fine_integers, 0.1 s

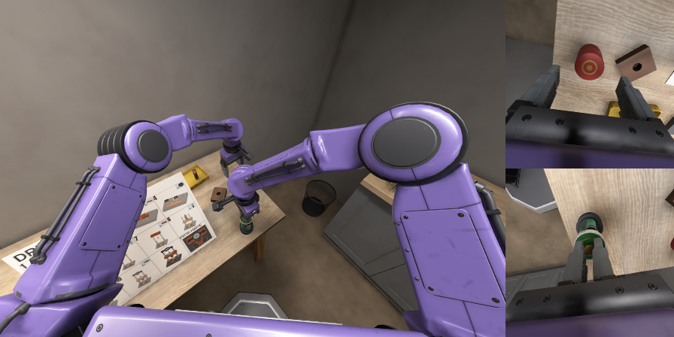R 406 48 111, 0 0 -100, 79 62 0, 15. L 624 117 118, 0 0 -100, -70 71 0, 85. Base. Camera 128 5 685, 66 4 -75, 6 -100 0
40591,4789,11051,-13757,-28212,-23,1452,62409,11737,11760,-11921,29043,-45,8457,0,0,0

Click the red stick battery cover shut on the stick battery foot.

40562,4790,10637,-13763,-28221,-22,38,62440,11743,10839,-11953,29121,1,6957,25,0,2
